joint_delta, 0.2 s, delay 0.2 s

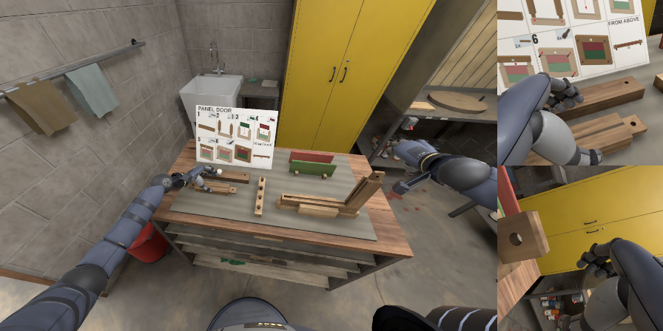R joints 98 102 -107 118 27 -40 28, 487 -550 278, 34 -53 -77, 94 21 28, 68, tips 15 5 124, 21 88 125, 4 88 125, -13 89 122, -27 89 109. L joints 28 28 -31 80 68 -42 3, 617 114 80, 2 -58 -81, -95 23 -19, 68, tips 15 -6 125, 21 -88 126, 4 -89 125, -12 -89 122, -27 -88 110. Torso joints 845. Base. Head -5 46. Camera 130 -7 677, 69 -6 -72, -9 -100 0

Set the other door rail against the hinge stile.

R508344519391544440686501t500500500i500500500m500500500r500500500l500502500 L500500500500501500500500t500500500i500500500m500500500r500499500l499497499 B500500500 E500500
